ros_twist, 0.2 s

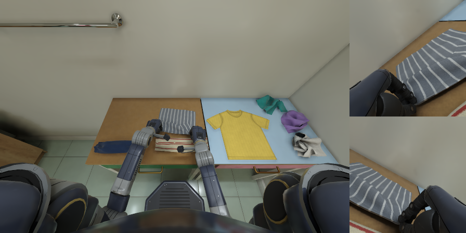R 435 -104 809, 45 10 -89, 89 -12 43, 0, tips 15 35 125, 24 45 124, 7 48 125, -10 43 56, -22 42 51. L 464 96 798, 18 -9 -98, -97 12 -19, 0, tips 15 -38 125, 24 -50 126, 6 -50 127, -10 -43 56, -22 -42 51. Base. Head 0 54. Camera 104 0 1448, 58 0 -81, 0 -100 0

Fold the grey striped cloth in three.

right_twist: {linear: {x: 0.002, y: -0.001, z: 0.023}, angular: {x: 0.00, y: 0.05, z: -0.05}}
right_gripper: {position: 0.001}
right_thumb: {thumb_x: 0.000, thumb_y: 0.000, thumb_z: 0.000}
right_index: {index_x: 0.000, index_y: 0.000, index_z: 0.000}
right_middle: {middle_x: 0.000, middle_y: 0.000, middle_z: 0.000}
right_ring: {ring_x: 0.000, ring_y: 0.000, ring_z: 0.000}
right_little: {little_x: 0.000, little_y: 0.000, little_z: 0.000}
left_twist: {linear: {x: 0.005, y: 0.000, z: 0.025}, angular: {x: -0.04, y: 0.00, z: 0.00}}
left_gripper: {position: 0.000}
left_thumb: {thumb_x: 0.000, thumb_y: 0.000, thumb_z: 0.000}
left_index: {index_x: 0.000, index_y: 0.000, index_z: 0.000}
left_middle: {middle_x: 0.000, middle_y: 0.000, middle_z: 0.000}
left_ring: {ring_x: 0.000, ring_y: 0.000, ring_z: 0.000}
left_little: {little_x: 0.000, little_y: 0.000, little_z: 0.000}
cmd_vel: {linear: {x: 0.000, y: 0.000}, angular: {z: 0.00}}
head: {pan: 0.00, tilt: 0.00}
